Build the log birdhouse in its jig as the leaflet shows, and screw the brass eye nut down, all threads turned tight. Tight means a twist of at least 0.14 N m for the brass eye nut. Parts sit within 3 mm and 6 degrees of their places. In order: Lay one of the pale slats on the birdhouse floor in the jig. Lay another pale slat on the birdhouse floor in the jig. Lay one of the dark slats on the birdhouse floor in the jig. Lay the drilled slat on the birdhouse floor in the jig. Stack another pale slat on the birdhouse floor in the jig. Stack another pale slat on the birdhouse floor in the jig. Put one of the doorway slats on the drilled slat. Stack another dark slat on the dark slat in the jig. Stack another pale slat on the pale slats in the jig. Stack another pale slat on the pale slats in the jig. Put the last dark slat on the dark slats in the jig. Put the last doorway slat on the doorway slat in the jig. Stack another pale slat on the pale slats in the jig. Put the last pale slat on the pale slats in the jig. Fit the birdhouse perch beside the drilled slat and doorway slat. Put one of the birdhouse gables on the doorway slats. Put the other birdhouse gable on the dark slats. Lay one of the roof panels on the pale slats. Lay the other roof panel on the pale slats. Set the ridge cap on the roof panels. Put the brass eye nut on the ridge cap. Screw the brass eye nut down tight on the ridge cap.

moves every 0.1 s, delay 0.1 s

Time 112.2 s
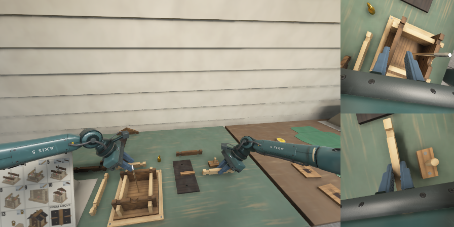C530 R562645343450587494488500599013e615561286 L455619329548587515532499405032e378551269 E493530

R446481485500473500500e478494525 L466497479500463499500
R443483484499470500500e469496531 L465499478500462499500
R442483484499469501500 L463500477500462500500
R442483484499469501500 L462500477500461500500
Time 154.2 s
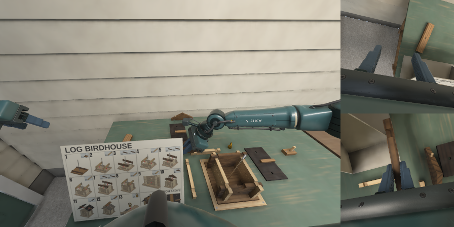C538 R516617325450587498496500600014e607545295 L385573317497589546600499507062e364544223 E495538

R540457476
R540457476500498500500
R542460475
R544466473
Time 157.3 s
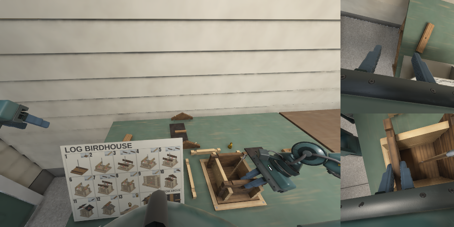C538 R569623292450587497493500600014e633548234 L385572317497589546600500507062e364544223 E495538

R500504501
hold
hold
hold
hold
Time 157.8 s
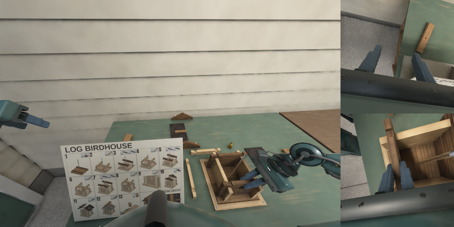C538 R569623292451587497493500600014e633548235 L385573317497589546600499507062e364544223 E495538

R500500501500499501500
hold
R500500502
R500500502
R500500502
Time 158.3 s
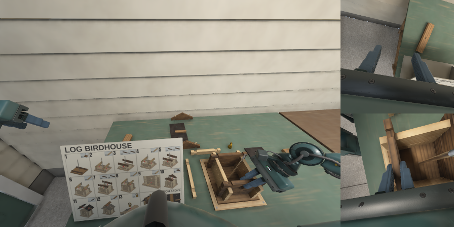C538 R569623293450586496492500600014e633548236 L385572317497589546600500507062e364544223 E495538

R500501502
hold
hold
hold
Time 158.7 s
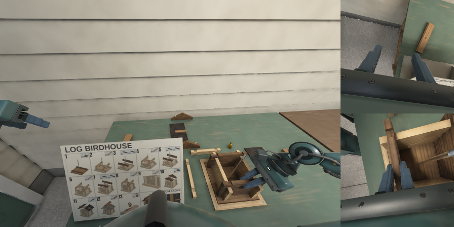C538 R569624293450586496491500600014e633548236 L385572317497589546600500507062e364544223 E495538

R500502501
R500503500
R501503500
R501503500
hold
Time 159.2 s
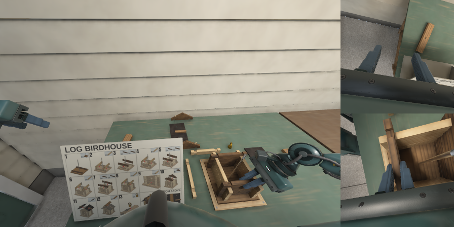C538 R569625293450586496491500600014e633548236 L385572317497589546600500507062e364544223 E495538

R500501500
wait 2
R500500499500500500500
hold
R500500499500499500500
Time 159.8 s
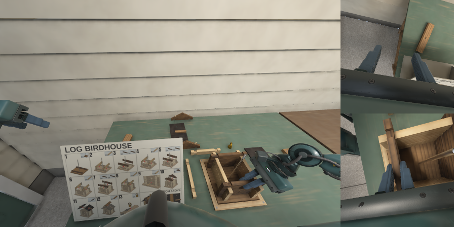C538 R569625292450586496492500600014e633548236 L385572317497589546600500507062e364544223 E495538

R500500499
hold
hold
R500500499500500500518
hold
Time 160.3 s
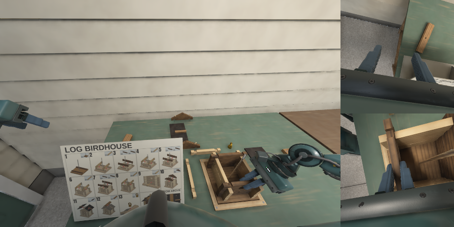C538 R569625292450586496491500600015e633548236 L385572317497589546600500507062e364544223 E495538

hold
hold
R500499501
R500497501
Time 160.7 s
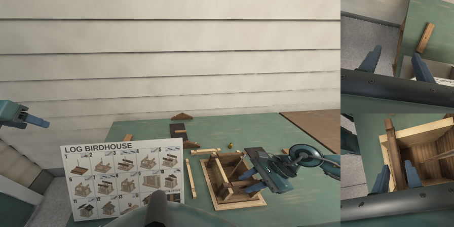C538 R569625292450586496491500600032e633548236 L385572317497589546600500507062e364544223 E495538

R500494501
R500489500
R500483499500499501500
R501477498499496502500e499505490
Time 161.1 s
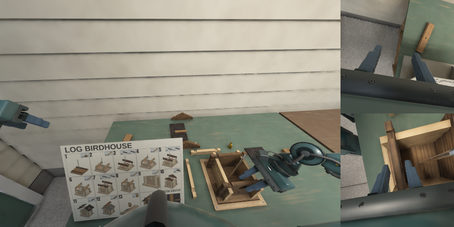C538 R569623292450586496491500600032e633548235 L385572317497589546600500507062e364544223 E495538

R502470497498493504500e499506493
R500463497497489507500
R495458498494485508500
R488456501491481506500
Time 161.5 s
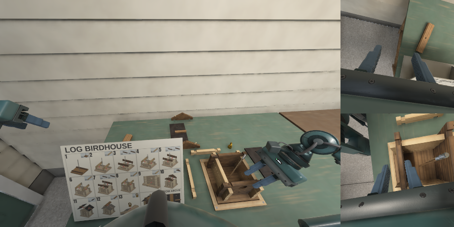C538 R570610291446583489481501598032e633550232 L385573317497589546600500507062e364544223 E495538

R481461508489479503500
R473471517488477499500
R468485525488474495500
R465499532491470493500e460478596
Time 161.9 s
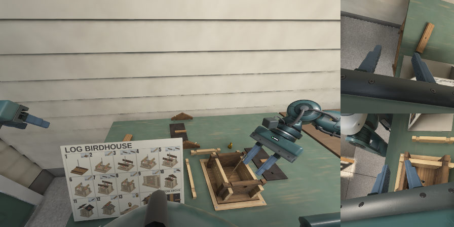C538 R561593295453577457449516584032e628542264 L385572317497589546600500507062e364544223 E495538

R465513535494467495500e446486591
R467523537497465499500e438497578
R467532535499465504500
R468537533500466509500
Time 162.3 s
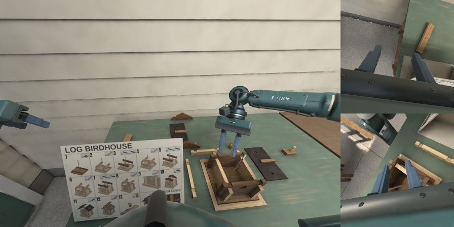C538 R547599311484574435417525549032e603540298 L385572317497589546600500507062e364544223 E495538

R467541526500468512500
R466544517499471513500
R466544506499476512500
R469542497499482511500
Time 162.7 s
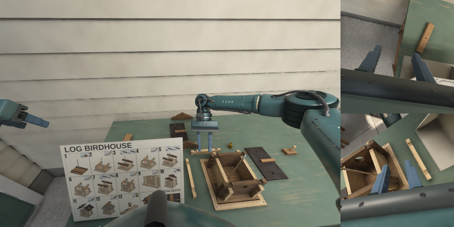C538 R534613320501571430401513512032e584549309 L385572317497589546600500507062e364544223 E495538

R475537492500489508500e472521505
R481529489500494505500
R487520490500497503500
R494513493
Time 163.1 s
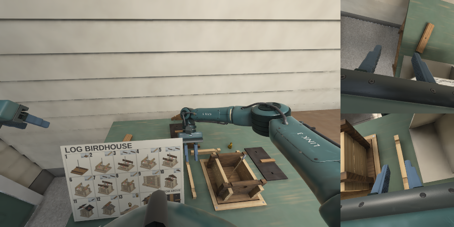C538 R523630317506570429400501492032e570561311 L385573317497589546600500507062e364544223 E495538

R498507497
hold
hold
hold
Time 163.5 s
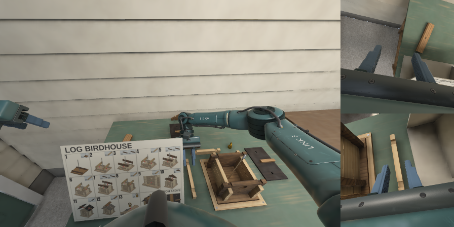C538 R522632316506570429400500491032e570562311 L385573317497589546600500507062e364544223 E495538

R501504501
R501509502
R502517503
R503524504
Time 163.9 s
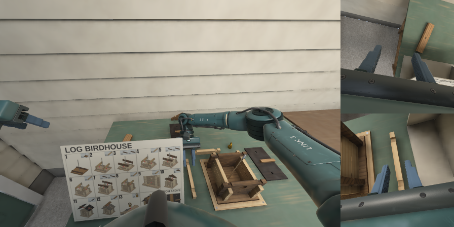C538 R522635316506570429400500491032e569563311 L385573317497589546600500507062e364544223 E495538

R502526503
R501525501
R500519500
R500512500
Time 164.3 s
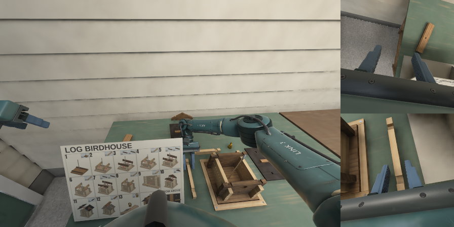C538 R523645317506570429400500492032e565569310 L385573317497589546600500507062e364544223 E495538

hold
hold
hold
hold
R500500500501500500468
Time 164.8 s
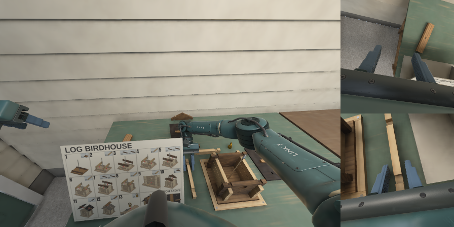C538 R523647317506570429400500491032e564571309 L385573317497589546600500507062e364544223 E495538

hold
hold
hold
hold
